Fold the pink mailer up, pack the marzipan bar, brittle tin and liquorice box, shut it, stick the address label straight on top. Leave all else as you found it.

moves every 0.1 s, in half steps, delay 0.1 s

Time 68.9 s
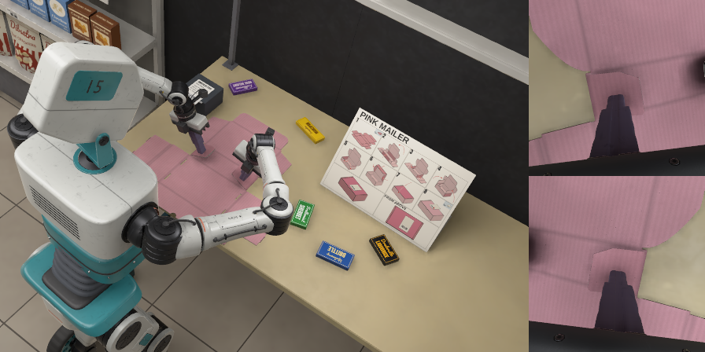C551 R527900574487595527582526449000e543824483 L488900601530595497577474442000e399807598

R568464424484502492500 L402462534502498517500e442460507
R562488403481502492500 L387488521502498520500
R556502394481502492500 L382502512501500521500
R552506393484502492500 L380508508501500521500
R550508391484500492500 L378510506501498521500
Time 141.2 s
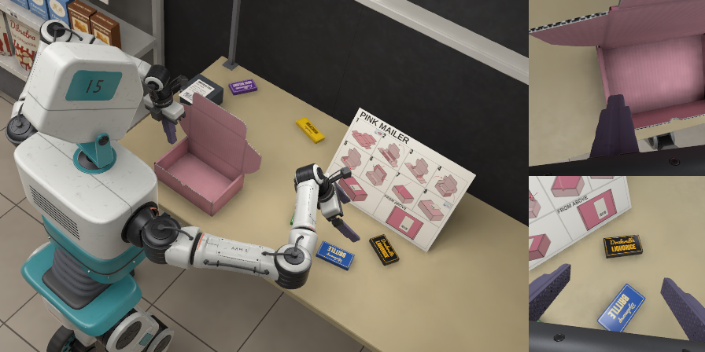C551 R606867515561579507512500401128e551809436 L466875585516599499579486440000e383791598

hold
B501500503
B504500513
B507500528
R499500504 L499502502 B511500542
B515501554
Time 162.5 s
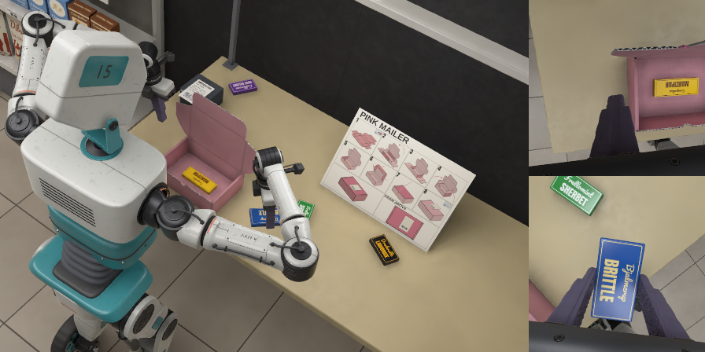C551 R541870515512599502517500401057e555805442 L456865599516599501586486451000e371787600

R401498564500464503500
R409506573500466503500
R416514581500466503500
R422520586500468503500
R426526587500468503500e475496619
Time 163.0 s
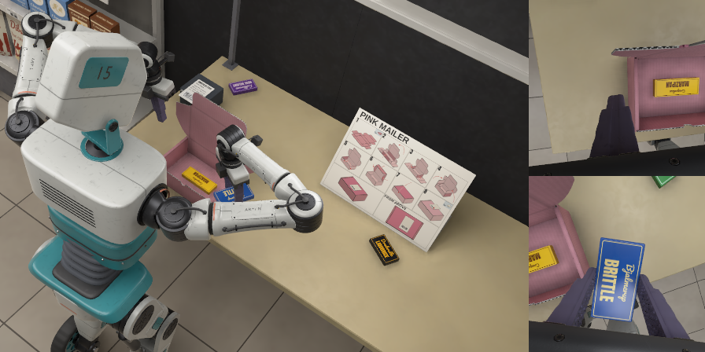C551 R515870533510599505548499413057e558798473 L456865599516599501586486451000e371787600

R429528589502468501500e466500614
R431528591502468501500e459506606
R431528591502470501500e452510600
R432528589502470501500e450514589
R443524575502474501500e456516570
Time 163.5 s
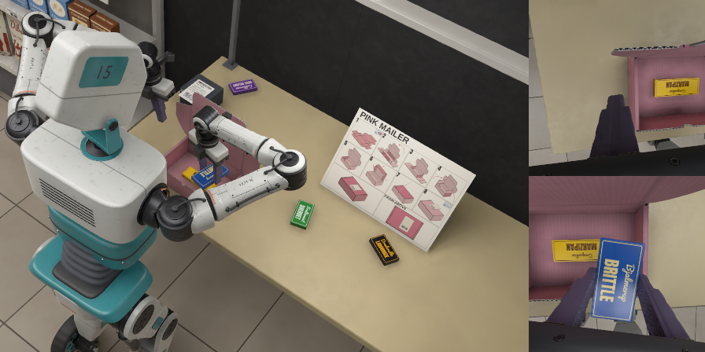C551 R497877556508599507572499430057e548799503 L456865599516599501586486451000e371787600

R456518557502482501500e465514549
R475510531502490501500e478504526
Re494502508
hold
hold
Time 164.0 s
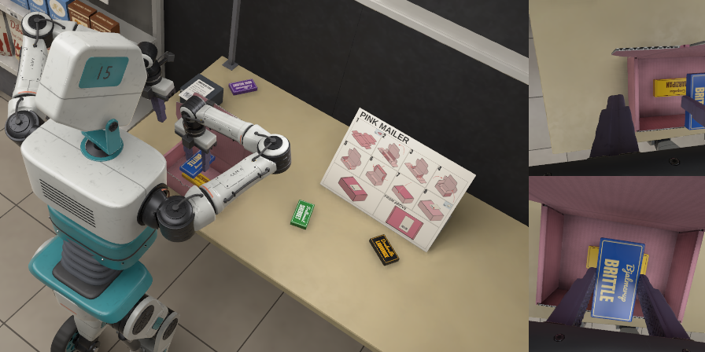C551 R487881569507599508581499441057e539801515 L456865599516599501586486451000e371787600

R510516510
R516534518
R511552515
R505562507
R500560503
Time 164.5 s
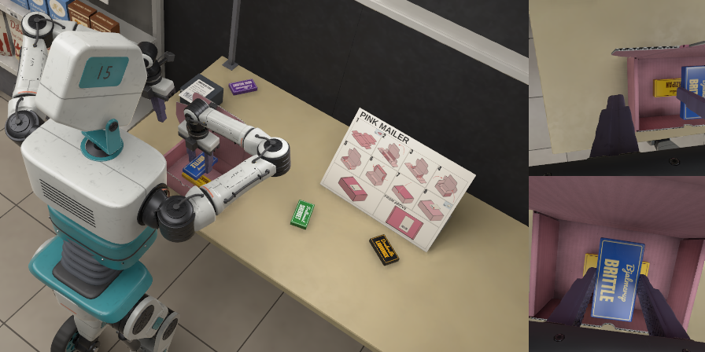C551 R490888571506600508581500441057e539805516 L456865599517599501586486451000e371787600

R500552500
R500542500
R500532500502500501515
R500518500
hold
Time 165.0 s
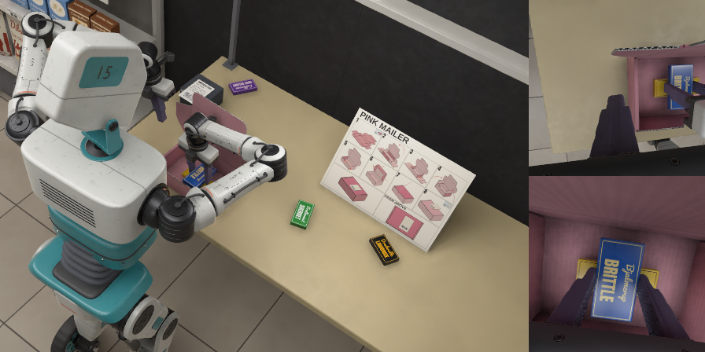C551 R490901571506599508581500441057e539812517 L456865599517599501586486451000e371787600

hold
hold
hold
R498476499
R498450496
R492424488
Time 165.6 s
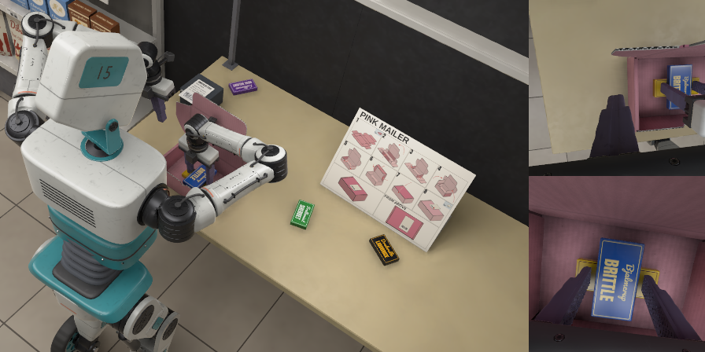C551 R490902571506599508581500441072e539812517 L456865599517599501586486451000e371787600

R489412475498502499540
R520422462501504496540
R561444454505508494540e544460437
R597474451508510491540e554476415
R620500451506512489540e554492402
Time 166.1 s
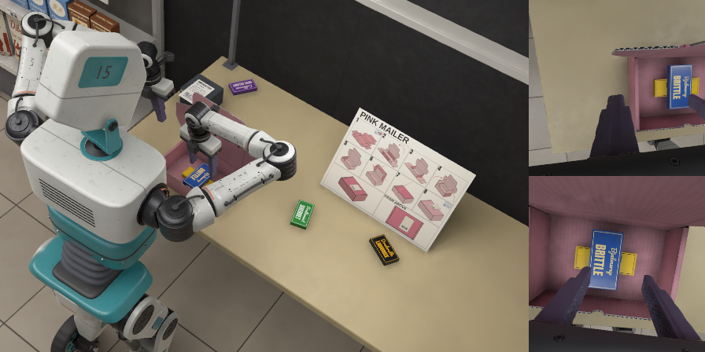C551 R494880564509599511579500439072e545800508 L456865599517599501586486451000e370787600

R627510452506512489529
R626508453509514489500
R625508452507514488500
R627508452507512488500
R627508452507512488500
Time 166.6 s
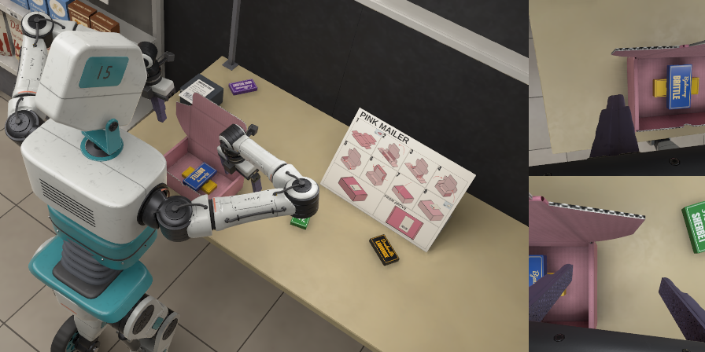C551 R528881550520597517571498430122e557802479 L456865599517599501586486451000e370787600

R626510451507514488500
R622508452509514486500e496512411
R616506456507512488500e492510418
R612506458509512489500e487514430
R612506458509512489500
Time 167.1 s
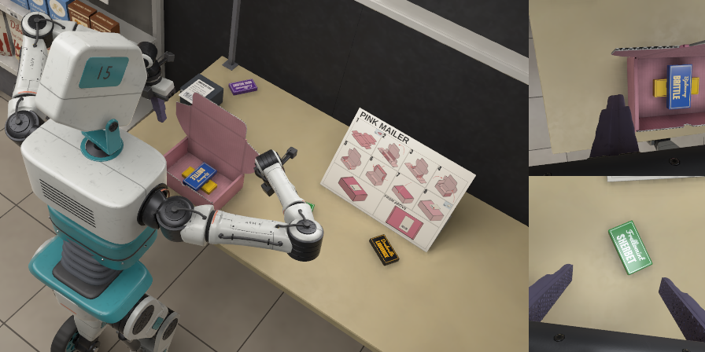C551 R562883537532592521562497422122e558806452 L456865599517599501586486451000e370787600

R610506458507512488500
R610506458506512489500
R610506458508512491500
R610506458509512489500
R610506458507510488500
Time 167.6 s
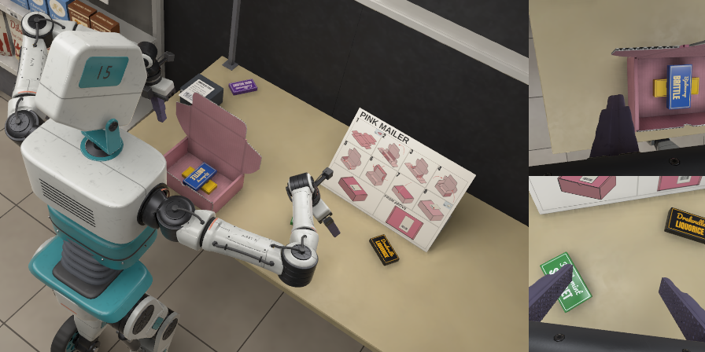C551 R592885526542587524553498415122e554809437 L456865599517599501586486451000e370787600

R610506458506510489500
R608506457508512491500
R605504460509512489500
R589504467508510491500
R566502476505506494500
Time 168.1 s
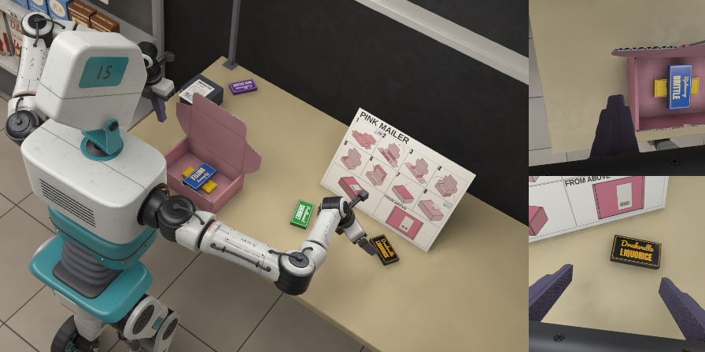C551 R622887514553581525544499410122e552811434 L456865599517599501586486451000e370787600

R534500487504504495500
R511498496
hold
hold
hold
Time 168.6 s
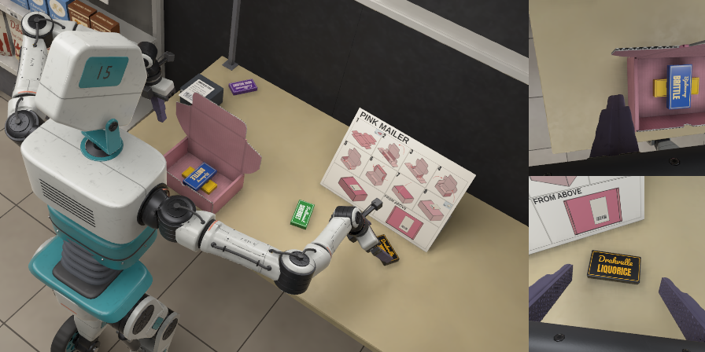C551 R631887510556579525540501409122e553811434 L456865599517599501586486451000e371787600

hold
R512518507
R524536515
R533548517e518498554 Le500502500
R536552519e519500562
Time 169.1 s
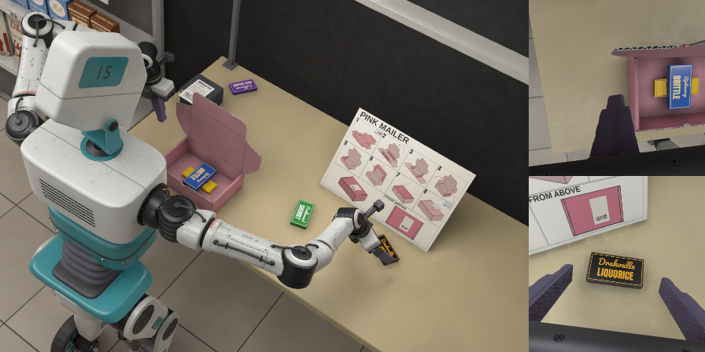C551 R634891512556579525541500409122e554811438 L456865599517599501586486451000e371787600

R536544519e514508558
R528542513
R524534509
R518528507
R511516506
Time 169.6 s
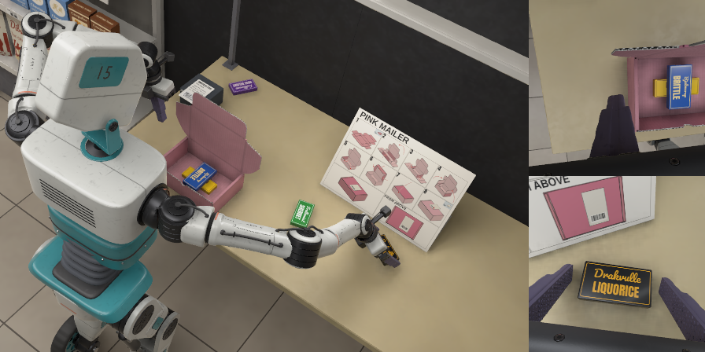C551 R642903516556579525540501409122e558814453 L456865599517599501586486451000e371787600

R503504503
hold
R500498497498500499460
R501500498498500499460
R500500500500500500460
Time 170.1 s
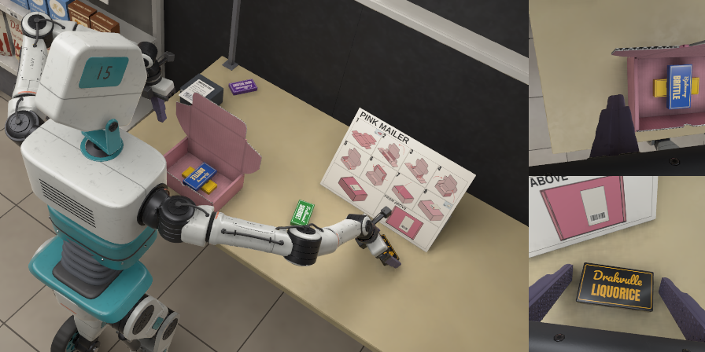C551 R643905517557579525541500409122e558815455 L456865599517599501586486451000e370787600

R500500500500500500460
R500500500500500500460
R500500500500500500490
R500500500500500500490
R500500500500500500490
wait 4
R496474499
R490446497
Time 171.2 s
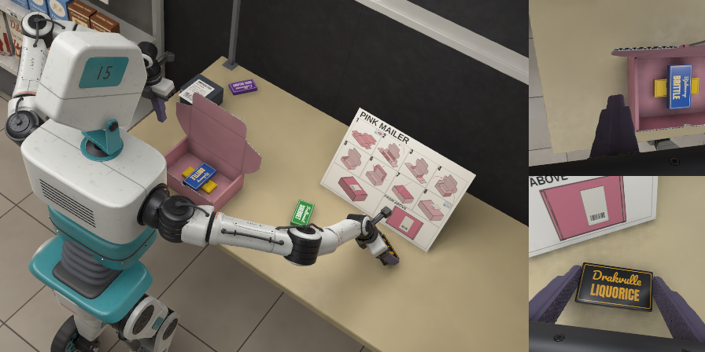C551 R644905517557579525541500409099e558815455 L456865599517599501586486451000e371787600

R476424501
R461416507499496502500
R439410517500494503500
R420406528502492501500
R411404533500490500500
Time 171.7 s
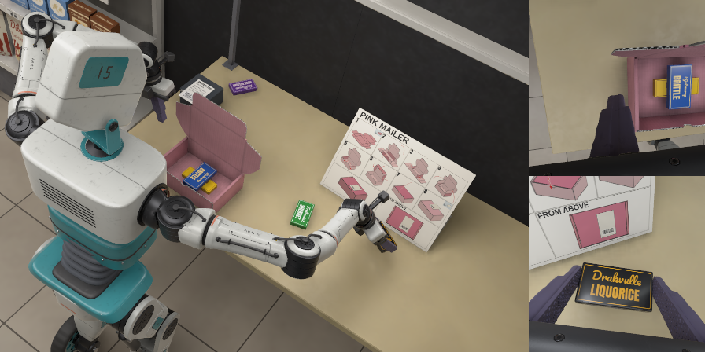C551 R637888517556579525542499409099e555809442 L456865599516599501586486451000e371787600

R407406535500490500500
R404410535500490500500
R401414535499490502500
R396422539499490502500
R388432542500490503500
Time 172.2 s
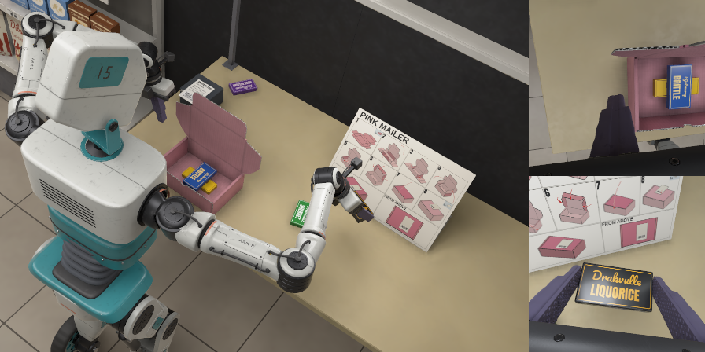C551 R609860527554578531550500414099e552808434 L456865599516599501586486451000e371787600

R382444543499488502500
R378456545500486500500e507474529
R374468547500486500500
R371478547499488502500
R368492547500486503500
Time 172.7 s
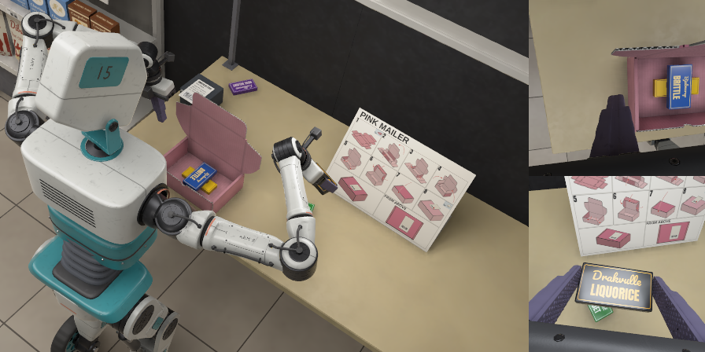C551 R581847537551578536558500419099e554803440 L456865599516599501586486451000e371787600

R368496547500486503500
R368500544499486502500
R368502544499486502500e499452602
R368502547499486502500e491450612
R369502546499486502500e479452620
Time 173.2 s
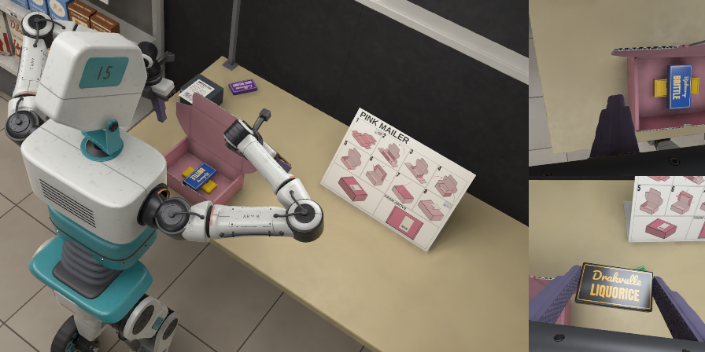C551 R542844551545579542569499427099e557793462 L456865599516599501586486451000e371787600

R369506546500486503500e465460624
R372510545502486501500e454470625
R376522543502486501500e444480622
R385538540500488500500e442494615
R404560532499490502500e442516602
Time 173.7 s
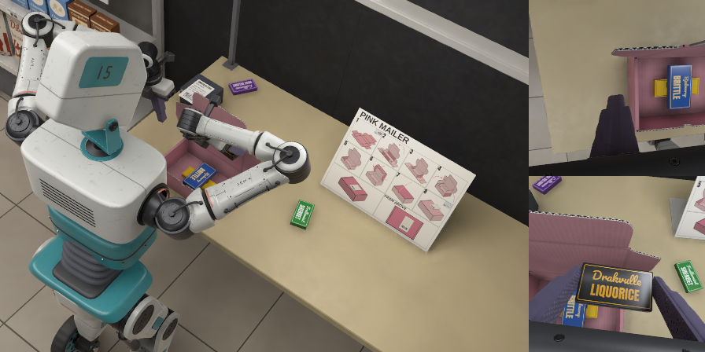C551 R507847563540579547577499436099e546782497 L456865599516599501586486451000e371787600

R424582526500492503500e453534583
R453600516502494501500
R475606508
R488592505
R492570504500498503500
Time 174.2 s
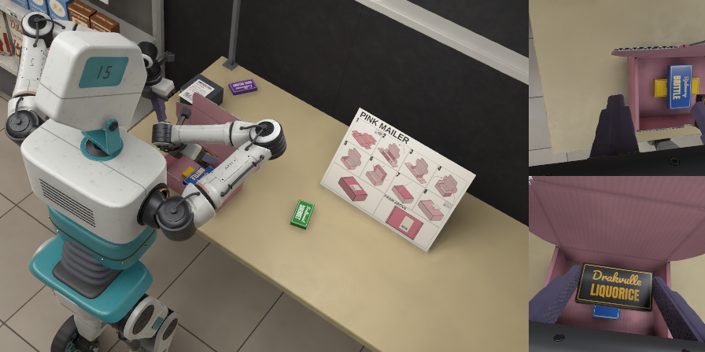C551 R489870569537579549580499440099e533792519 L456865599516599501586486451000e371787600

R494538501
R498512499
hold
hold
R510520510
